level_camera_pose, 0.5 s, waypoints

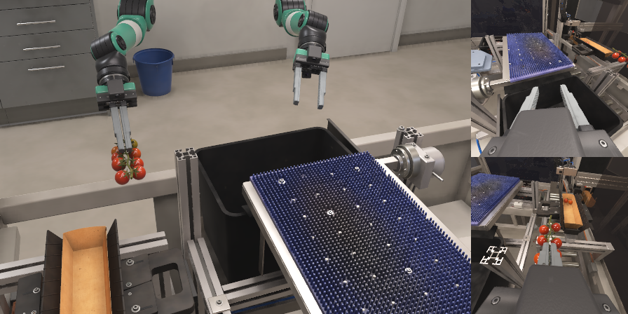R -222 520 824, 24 53 -81, -96 -1 -29, 3. L 171 502 991, -12 44 -89, -99 -16 6, 45. Base. Camera 566, 0 55 83, 100 -1 0
R445630456524553419404499471003 L543626498488544411401484506045 B500500500

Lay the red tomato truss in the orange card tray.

R445630455524553418404499471000 L543625497488544411402483505045 B586466500
